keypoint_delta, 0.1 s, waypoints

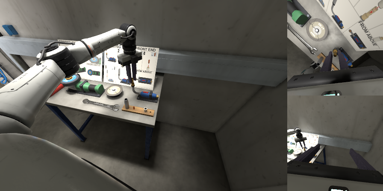R 363 42 118, 3 29 96, 99 9 -6, 128. L -71 365 534, 0 100 0, 73 0 68, 23. Base. Head 25 43. Camera 510, 0 69 73, 100 0 0

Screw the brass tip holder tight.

R500500500 L501500500472501514528501487 B500500500 E496499
